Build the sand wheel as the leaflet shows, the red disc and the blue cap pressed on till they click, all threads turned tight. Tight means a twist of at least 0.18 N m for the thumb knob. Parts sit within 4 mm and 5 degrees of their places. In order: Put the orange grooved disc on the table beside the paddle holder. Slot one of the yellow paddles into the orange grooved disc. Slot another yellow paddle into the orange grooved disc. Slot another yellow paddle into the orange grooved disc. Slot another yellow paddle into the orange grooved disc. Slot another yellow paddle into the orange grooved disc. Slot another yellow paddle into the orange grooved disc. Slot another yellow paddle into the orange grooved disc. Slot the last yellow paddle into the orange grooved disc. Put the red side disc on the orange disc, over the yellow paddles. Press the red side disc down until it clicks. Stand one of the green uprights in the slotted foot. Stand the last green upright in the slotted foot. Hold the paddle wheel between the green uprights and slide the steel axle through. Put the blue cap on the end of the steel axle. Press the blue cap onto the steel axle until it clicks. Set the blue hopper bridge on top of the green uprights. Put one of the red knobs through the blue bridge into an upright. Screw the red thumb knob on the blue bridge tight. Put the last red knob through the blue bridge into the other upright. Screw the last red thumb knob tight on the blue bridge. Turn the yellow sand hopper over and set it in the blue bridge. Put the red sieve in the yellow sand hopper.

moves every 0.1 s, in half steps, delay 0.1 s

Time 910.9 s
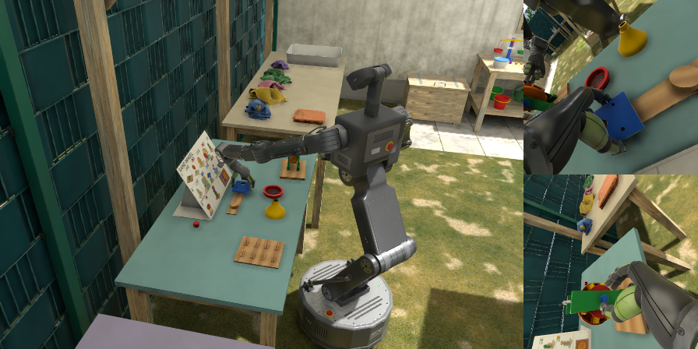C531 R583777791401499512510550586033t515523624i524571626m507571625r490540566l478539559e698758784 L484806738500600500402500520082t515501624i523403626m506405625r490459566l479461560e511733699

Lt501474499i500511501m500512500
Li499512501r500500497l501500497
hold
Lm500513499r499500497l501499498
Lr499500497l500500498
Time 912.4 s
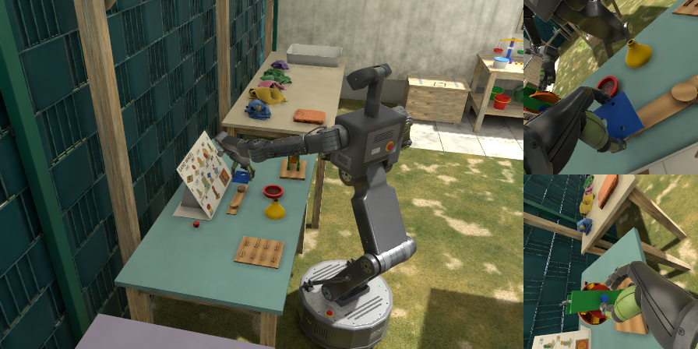C531 R583777791401499512510550586033t515523624i524571626m507571625r490540566l478539559e698758784 L484791738500600501402499520078t515498625i523404626m507405625r490457556l478459551e506727690

L504498499
L511492503
L521484509502500499500
L537470521504500499500
L556454531506500500500
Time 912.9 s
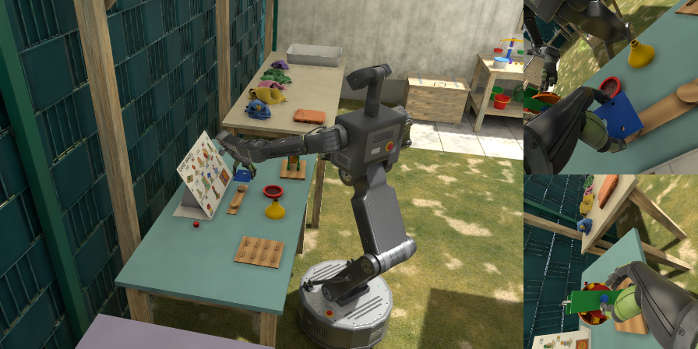C531 R583777791401499512510550586033t515523624i524571626m507571625r490540566l478539559e698758784 L487789739500600501402500520078t515498625i523404626m507405625r490457556l478458550e506727689

L571442541508498500500
L578436545510498497500
L581434549510500497500
L582434551510500497500
L583434548510500497500
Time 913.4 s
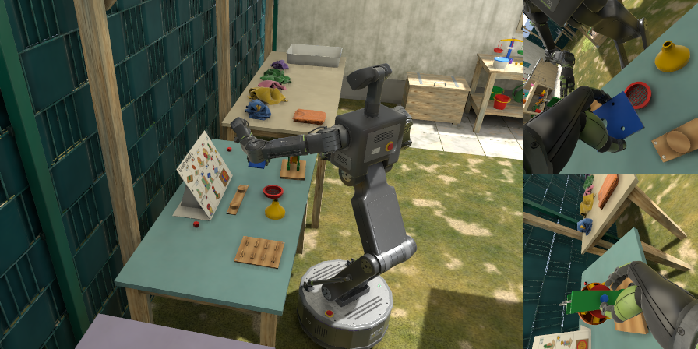C531 R583777790401499512510550586033t515523624i524571626m507571625r490540566l478539559e698758784 L507773752500600510402499519078t515498625i523404626m507405625r490457556l478458550e504725685

L583434548510500497500
L581436549510498497500
L581434549510498497500
L580438551508500498500
L579446555504498499500
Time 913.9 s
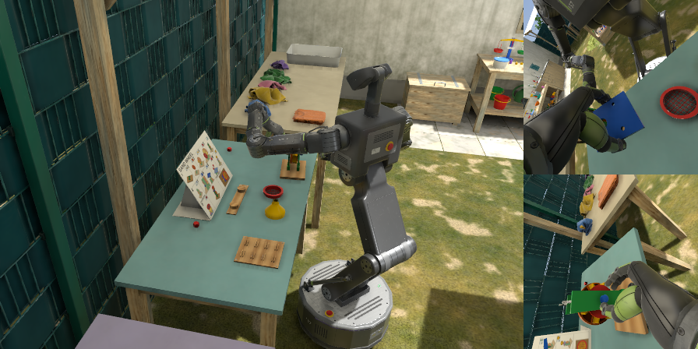C531 R583777791401499512510550586033t515523624i524571626m507571625r490540566l478539559e698758784 L529756766502598518402499518078t515498625i523404626m507405625r490457556l478458550e505722692

L576462567498496499500
L571478580488496501500
L565492588481496505500
L562502591479494506500
L552510577481494505500
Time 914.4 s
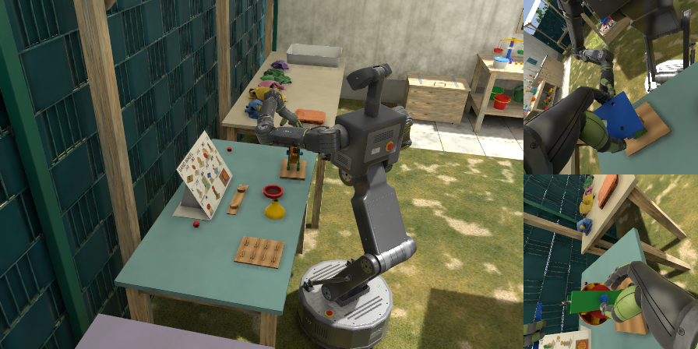C531 R583777791401499512510550586033t515523624i524571626m507571625r490540566l478539559e698758784 L548749787500600508401499515078t515498625i523404626m507405625r490457556l478458550e515717715

L538514558486496504500
L521516534492496502500
L507512512
L500508500500500500500
hold
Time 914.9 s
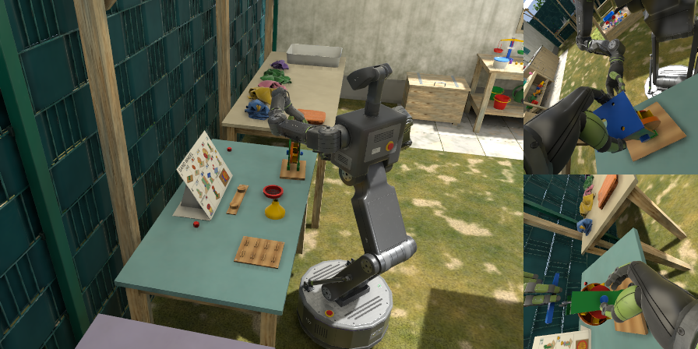C531 R583777791401499512510550586033t515523624i524571626m507571625r490540566l478539559e698758784 L555753798498600498401498512078t515498625i523404626m507405625r490457556l478458550e529714732

hold
hold
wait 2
L498498494
hold
hold
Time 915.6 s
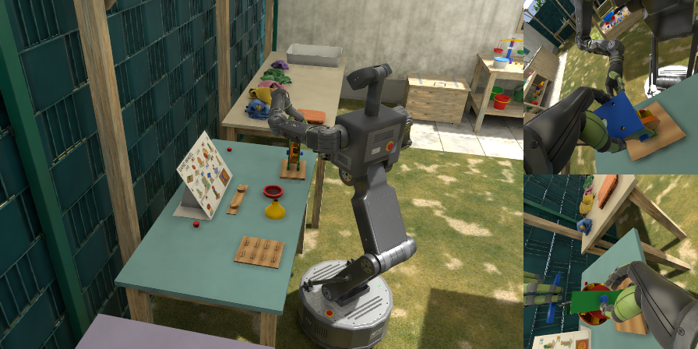C531 R583777791401499512510550586033t515523624i524571626m507571625r490540566l478539559e698758784 L555754798498600498401498512078t515498625i523404626m507405625r490457556l478458550e529714732

L499498496
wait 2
L499502498
L498508499500498500500
L498510499
L497508497500498500500
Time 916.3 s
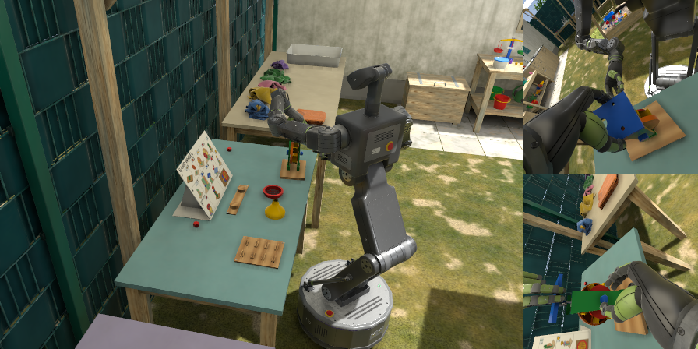C531 R583777791401499512510550586033t515523624i524571626m507571625r490540566l478539559e698758784 L555755798498600498401498511078t515498625i523404626m507405625r490457556l478458550e529715732

L499504496
hold
hold
L501502498
L501506498t500476499i500512501m499512500
L501508498
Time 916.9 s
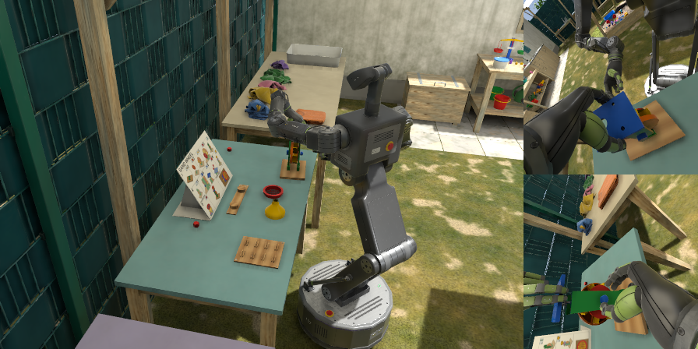C531 R583777791401499512510550586033t515523624i524571626m507571625r490540566l478539559e698758784 L554757798498600498401498511078t515498625i523404626m507405625r490457556l478458550e529716732

L499506498
hold
hold
hold
hold
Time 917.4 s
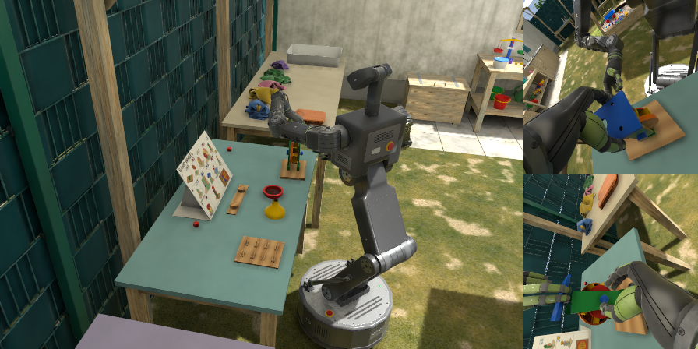C531 R583777791401499512510550586033t515523624i524571626m507571625r490540566l478539559e698758784 L554758798498600498401498511078t515498625i524405626m506404625r490457556l478458550e529716732

hold
hold
hold
hold
hold
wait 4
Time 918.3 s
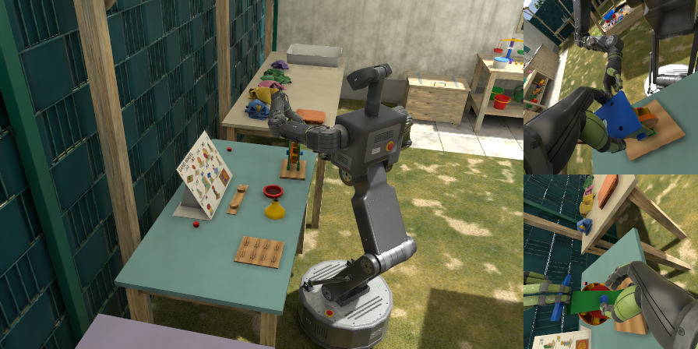C531 R583777791401499512510550586033t515523624i524571626m507571625r490540566l478539559e698758784 L554758798498600498401498511078t515498625i524405626m506404625r490457556l478458550e529716732

hold
L501502496
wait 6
Lt502477499i499512501
hold
hold
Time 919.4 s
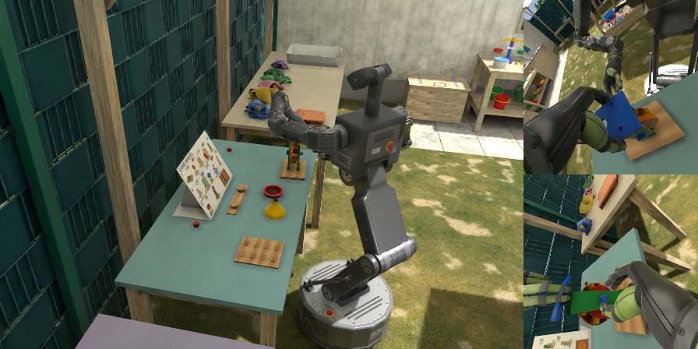C531 R583777791401499512510550586033t515523624i524571626m507571625r490540566l478539559e698758784 L554758798498600498401498511078t515498625i523405626m506404626r490457556l478458550e529716732

hold
hold
hold
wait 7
L501498496
L501494496
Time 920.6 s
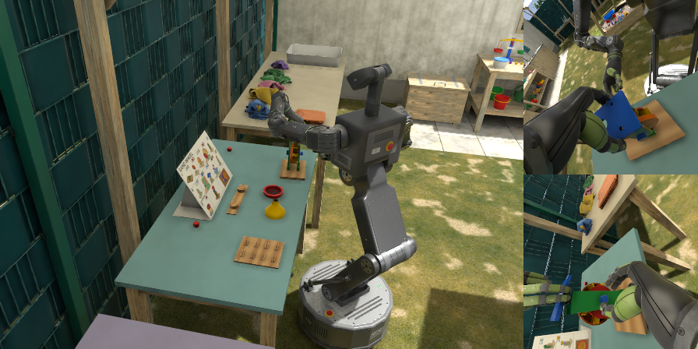C531 R583777791401499512510550586033t515523624i524571626m507571625r490540566l478539559e698758784 L554758798498600498401498511078t515498624i523405626m506405626r490457556l478458550e529716732

hold
hold
hold
hold
hold
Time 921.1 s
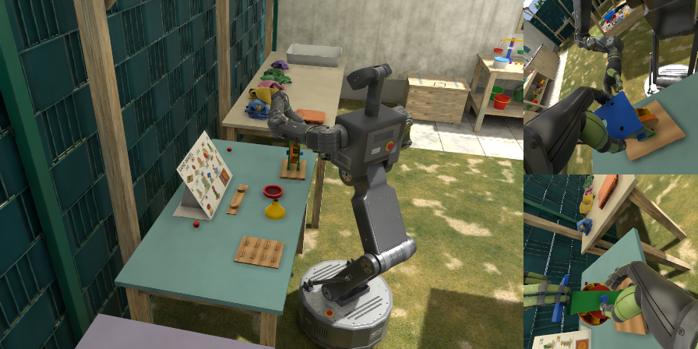C531 R583777791401499512510550586033t515523624i524571626m507571625r490540566l478539559e698758784 L555758798498600498401498511078t515498624i523405626m506405626r490457556l478458550e529716732

hold
L499496498502500499500
hold
L499496496506500498500
L500496494508500498500
L500496494508500498500
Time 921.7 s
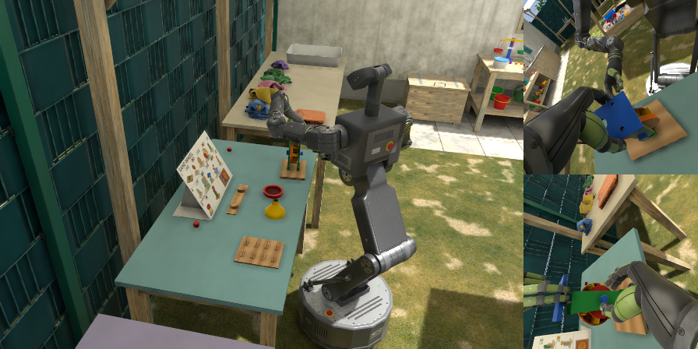C531 R583777791401499512510550586033t515523624i524571626m507571625r490540566l478539559e698758784 L554757798499600501401499511078t515498624i523405626m506405626r490457556l478458550e528716731

L499498496506500498500t500476499m501512499
L499502496504500499500
L501504498
L501504498
L499504498
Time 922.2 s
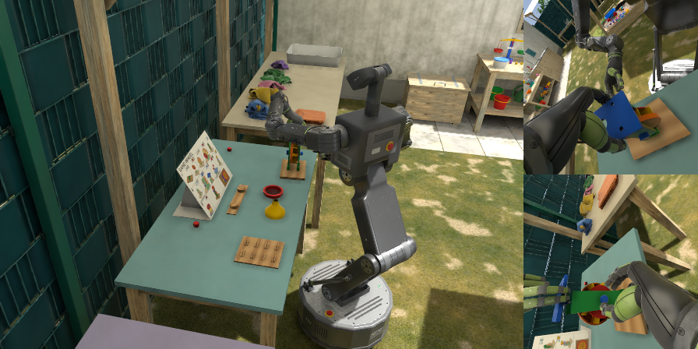C531 R583777791401499512510550586033t515523624i524571626m507571625r490540566l478539559e698758784 L554758798500600504401499511078t515498624i524405626m507405625r490457556l478458550e526718729

hold
hold
hold
hold
L501498498
L501494496
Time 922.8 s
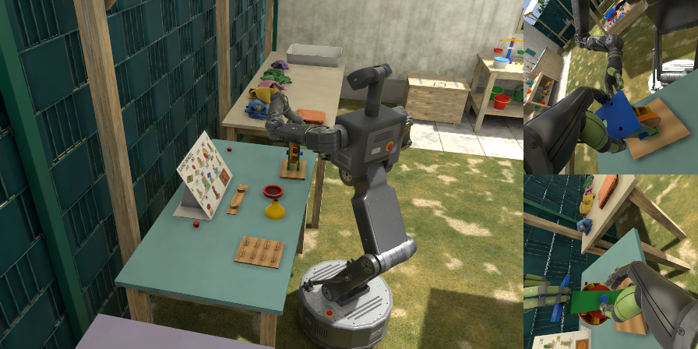C531 R583777791401499512510550586033t515523624i524571626m507571625r490540566l478539559e698758784 L554758798499600504401499511078t515498624i524405626m507405625r490457556l478458550e526718729

hold
L499496498
hold
hold
hold
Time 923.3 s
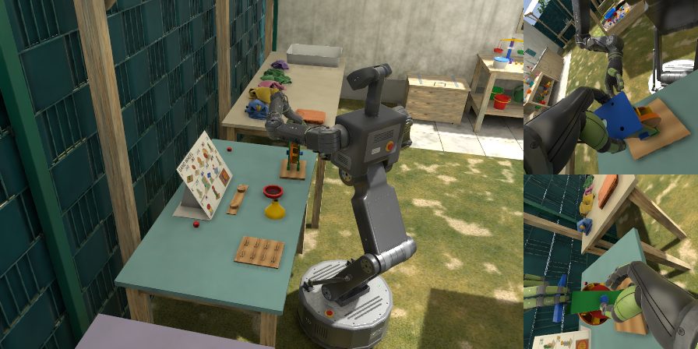C531 R583777791401499512510550586033t515523624i524571626m507571625r490540566l478539559e698758784 L554757798500600504401499511078t515498624i524405626m507405625r490457556l478458550e526718729

hold
hold
L501498496t502476499m499512499
L501498496498498501500
L499500496496498501500
L499502496
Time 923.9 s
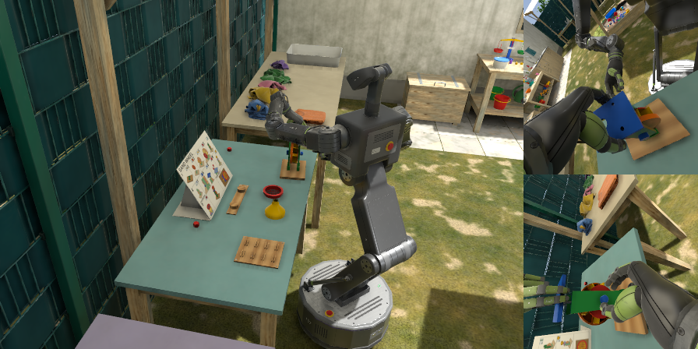C531 R583777791401499512510550586033t515523624i524571626m507571625r490540566l478539559e698758784 L554757798499600503401499510078t515498624i523405626m506405625r490457556l478458550e526718729

L501504498
L501506498
L499504496
hold
hold
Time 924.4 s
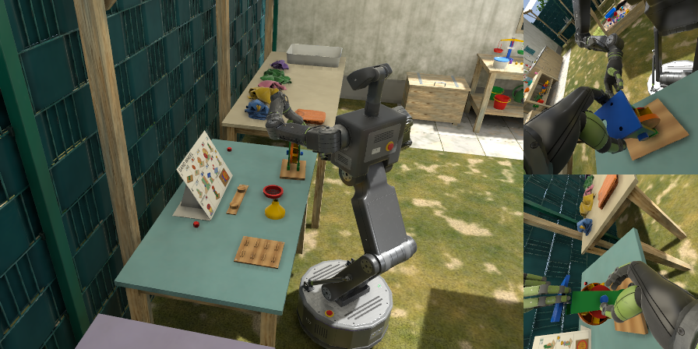C531 R583777791401499512510550586033t515523624i524571626m507571625r490540566l478539559e698758784 L554758798499600502401499510078t515498624i523405626m506405625r490457556l478458550e526718729

hold
L501498496
L501494496
hold
hold
hold
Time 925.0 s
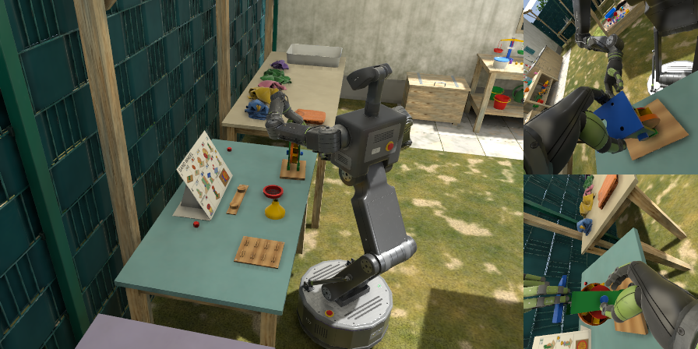C531 R583777791401499512510550586033t515523624i524571626m507571625r490540566l478539559e698758784 L554757797499600502401499510078t515498624i523405626m506405625r490457556l478458550e526717729

hold
hold
L501496498
L503496497502502499500
L504500499
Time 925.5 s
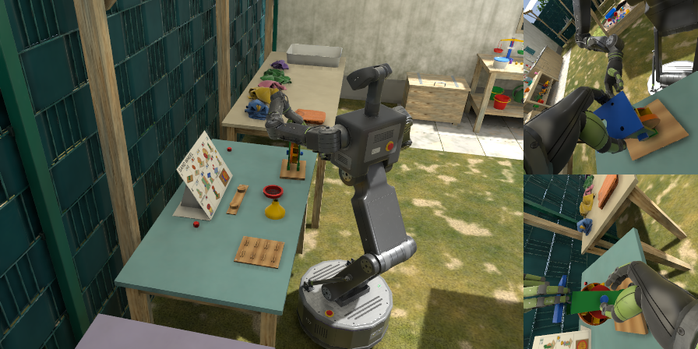C531 R583777791401499512510550586033t515523624i524571626m507571625r490540566l478539559e698758784 L554757797499600502401499510078t515498624i523405626m506405625r490457556l478458550e526717729

L501504498
L501504498
L499504498
L499504498
Lt500476499m500511500
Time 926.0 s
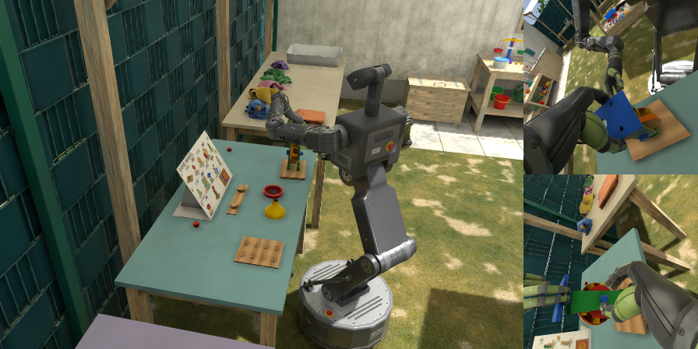C531 R583777791401499512510550586033t515523624i524571626m507571625r490540566l478539559e698758784 L555758798499600503401499511078t516498624i523405626m506405625r490457556l478458550e526718729

L501504496500502500500
hold
hold
L499502498
hold
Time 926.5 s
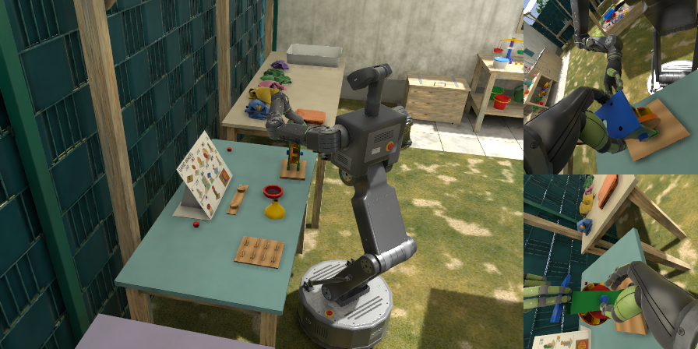C531 R583777791401499512510550586033t515523624i524571626m507571625r490540566l478539559e698758784 L555758797499600503401499512078t515498624i523405626m506405625r490457556l478458550e527718729

hold
hold
L501504496
L501510496
L499514496
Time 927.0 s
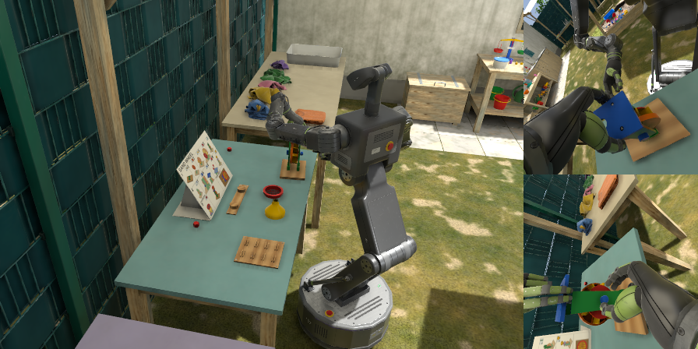C531 R583777791401499512510550586033t515523624i524571626m507571625r490540566l478539559e698758784 L555759798499600503401499512078t515498624i523405626m506405625r490457556l478458550e527718729

L499514498
L501508498
hold
hold
hold
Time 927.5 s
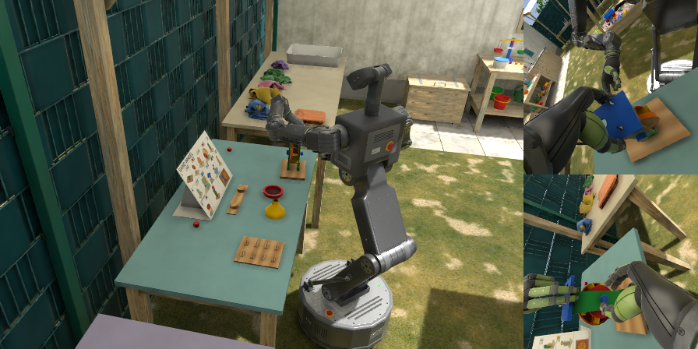C531 R583777791401499512510550586033t515523624i524571626m507571625r490540566l478539559e698758784 L555762798499600503401499512078t515498624i523405625m506405626r490457556l478458550e527720729

Lt501482500i500509501m500508500
Lt500494500i500503500m500503500
Lt500501500i500499500m500499500
Lt500503500i500497500m500497500
Lt500504500i500495500m500495500
Lt500509500i500494500m500493500r500502504l500501504
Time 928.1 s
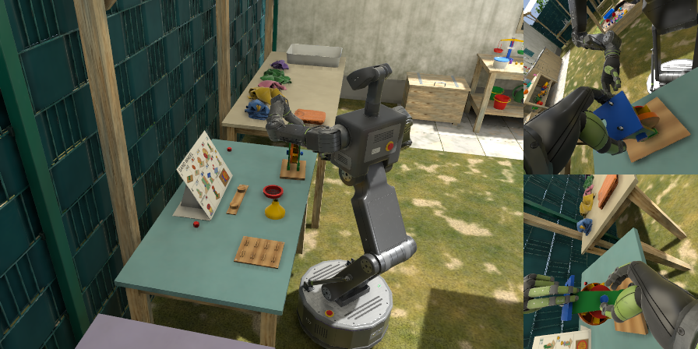C531 R583777791401499512510550586033t515523624i524571626m507571625r490540566l478539559e698758784 L555762798499600503401499512083t514501624i524402625m506403626r490457556l478458550e527720729

Lt501506500i500498500m500497500l500501503
Lr500502507l501502506
Lr500501504l501501502
Lr500500504l500500502
L499496498r500500502l500500502
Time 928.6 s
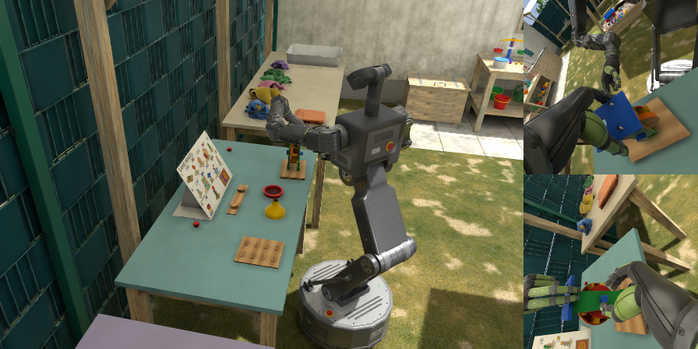C531 R583777791401499512510550586033t515523624i524571626m507571625r490540566l478539559e698758784 L555762798499600503401499512093t515507624i524399625m507399626r490459562l479460556e527720729

L499480498r500500502
L501460498r500500502
L501438496l500500502
L501428496r500501501
L501450496
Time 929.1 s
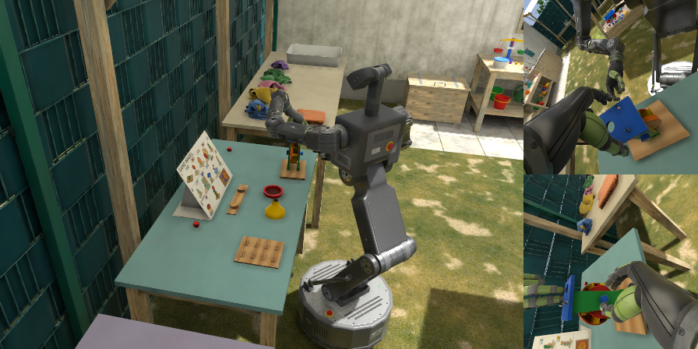C531 R583777791401499512510550586033t515523624i524571626m507571625r490540566l478539559e698758784 L555752798499600503401499512093t515508624i524399625m507399626r490459565l478460559e526716729

L501482496
L499498498l501501500
hold
hold
L503498497502500499500
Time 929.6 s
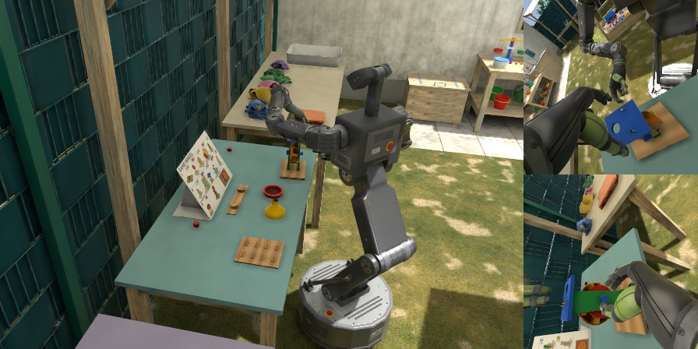C531 R583777791401499512510550586033t515523624i524571626m507571625r490540566l478539559e698758784 L555748798499600503401499512093t515508624i524399625m507399626r490460566l479461559e526713730

L510500499503500495500
L519502501506502490500
L528504503508502483500
L536502505513502478500
L544500509515502471500
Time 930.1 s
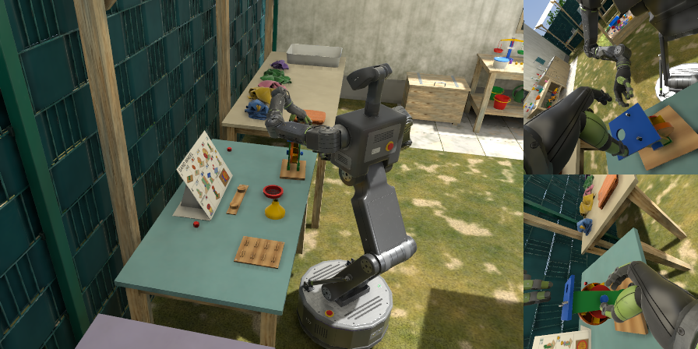C531 R583777791401499512510550586033t515523624i524571626m507571625r490540566l478539559e698758784 L560749799509599508401508513093t515508624i524399625m507399626r490460566l479461559e526716730

L550496509518502466500e509546494
L555492510521500461500
L555486510524496456500
L551476511524492452500
L542468511525488448500
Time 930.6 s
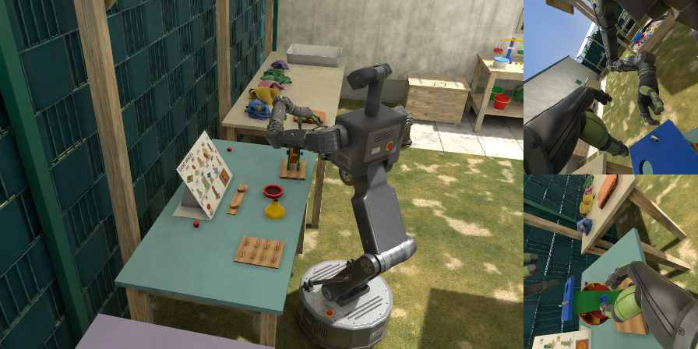C531 R583777791401499512510550586033t515523624i524571626m507571625r490540566l478539559e698758784 L576747803542587526409539517093t515508624i524399625m507399626r490460566l479461559e528728727

L530460513527484445500
L515452510528478443500
L496446509528472441500
L471446508525466439500
L445450502523458440500
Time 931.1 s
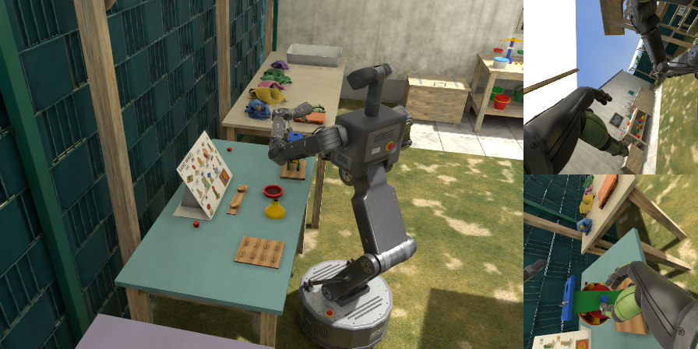C531 R583777791401499512510550586033t515523624i524571626m507571625r490540566l478539559e698758784 L581733808570546556437576516093t515508624i524399625m507399626r490460566l479461559e531746718

L420458496519452441500
L395470487515448440500
L373486476512442443500e540568427
L355504462506438447500e541560421
L342524445501436448500e546554417
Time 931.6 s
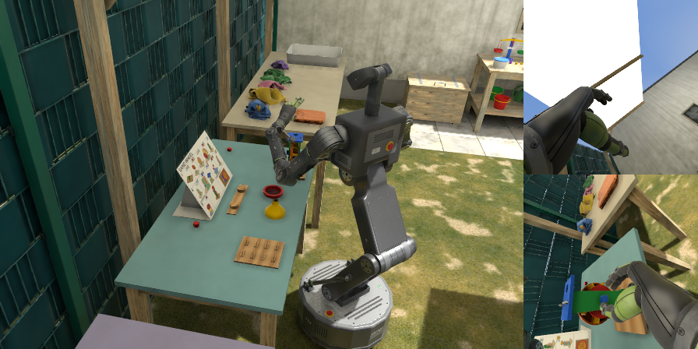C531 R583777791401499512510550586033t515523624i524571626m507571625r490540566l478539559e698758784 L553724806545501589480598509093t515508624i524399625m507399626r490460566l479461559e540766700

L335544426495436450500e551548412
L336562407488436454500e552542409
L342576389482436457500e556532406
L353584370479438462500e557524404
L369590353474440466500e557514404
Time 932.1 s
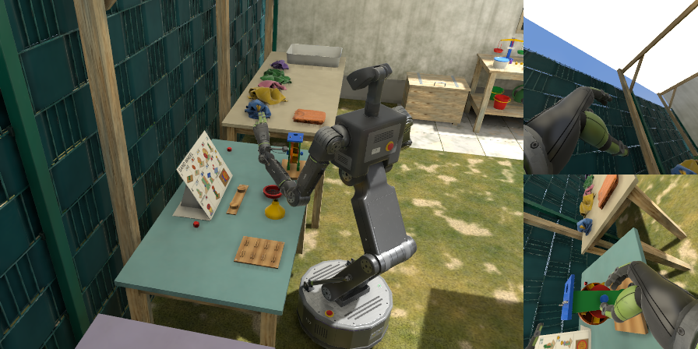C531 R583777791401499512510550586033t515523624i524571626m507571625r490540566l478539559e698758784 L506740782487504599522598499093t515508624i524399625m507399626r490460566l479461559e553778675

L389590341470444467500e557506404
L407584332469448469500e558496406
L427578327467452471500
L446568328464458474500
L463556332463464479500e549472414
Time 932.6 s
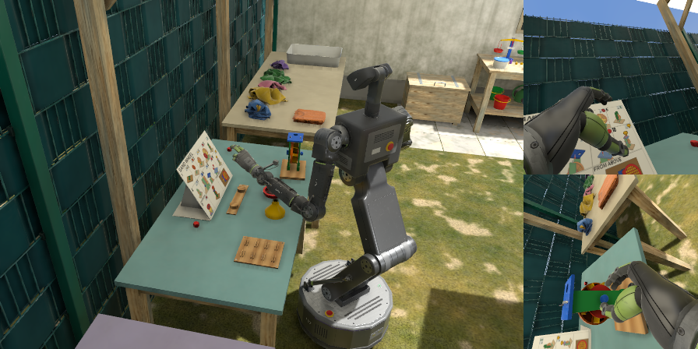C531 R583777791401499512510550586033t515523624i524571626m507571625r490540566l478539559e698758784 L478765737449540576552585490093t515508624i524399625m507399626r490460566l479461559e568778649

L479542338464468481500e548468423
L493532349466472480500e545464428
L502520361466476482500e540460433
L510510375465480485500e536458441
L516502388467484484500e531456446
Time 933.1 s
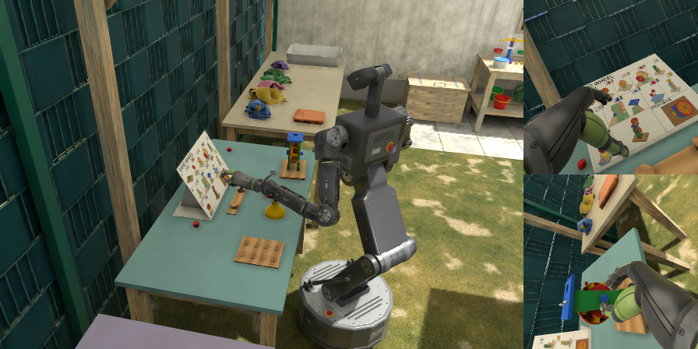C531 R583777790401499512510550586033t515523624i524571626m507571625r490540566l478539559e698758784 L475776694443570543570569480093t515508624i524399625m507399626r490460566l479461559e580769627

L517496402469488485500e526456452
L521492416472490489500e524458458
L522490428475492490500e521460463
L521488439477494490500e516464469
R501498502 L518486452479496491500e512468474
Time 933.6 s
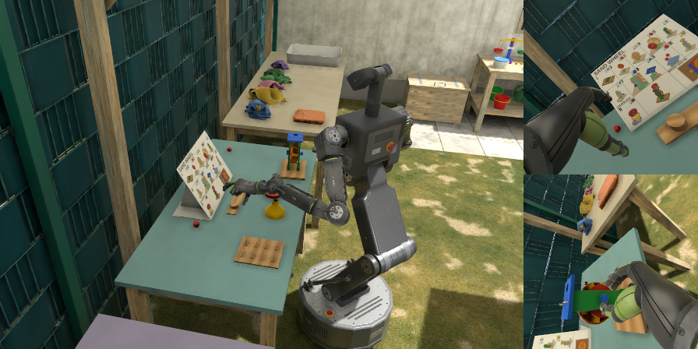C531 R583777790401499512510550586033t515523624i524571626m507571625r490540566l478539559e698758784 L480775668449585517580553471093t515508624i524399625m507399626r490460566l479461559e587757613

L517488462481498493500e511472478
L515490469486498493500e510476483
L511492478490498494500e507482488
L508494485493500496500e504488493
Le503494495
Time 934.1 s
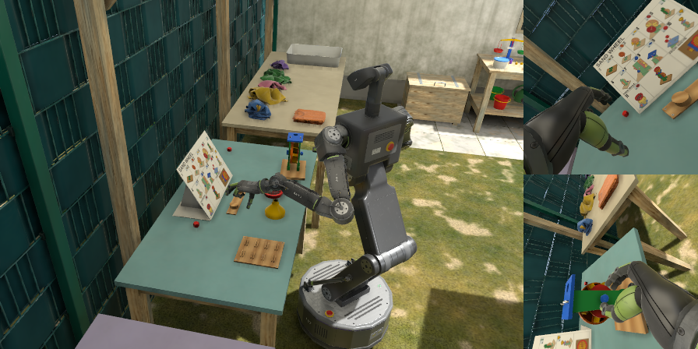C531 R583777790401499512510550586033t515523624i524571626m507571625r490540566l478539559e698758784 L484773658455589504583544467093t515508624i524399625m507399626r490460566l479461559e590749608

L502498499
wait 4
L501498504
L502500506
hold
hold
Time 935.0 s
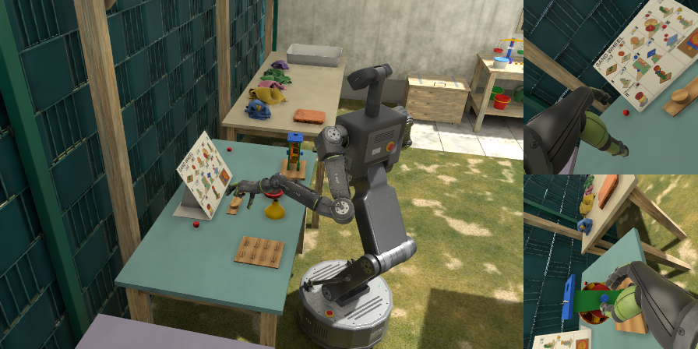C531 R583777790401499512510550586033t515523624i524571626m507571625r490540566l478539559e698758784 L485772658455589503583543466093t515508624i524399625m507399626r490460566l479461559e590749608

hold
L484506502499498496500t500487500i500512500m500511500e479516508
L464516504500496492500e457530516
L435528505500496485500t500488500i500511500m500511500e423524514
L414542504498494478500t500489500i500511500m500512500
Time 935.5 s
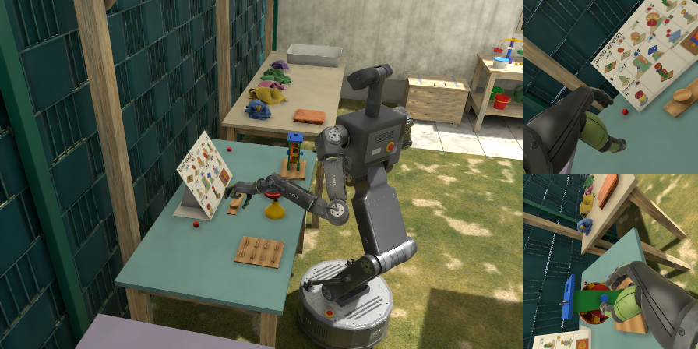C531 R583777790401499512510550586033t515523624i524571626m507571625r490540566l478539559e698758784 L480775658459591502586539467071t516496624i523411626m506409626r490460566l479461559e586752609

L400550506499492473500t499487500i500512500m500512500
L394552506501492473500t500488500i500511500m500512500
L392550506499492473500t500497500i500501500m500502500
L394550506499490473500t501490498i500504499m500505498r500499498l500499498
L400548506500492475500t500500499i500502500m500502500r499500500l500499500
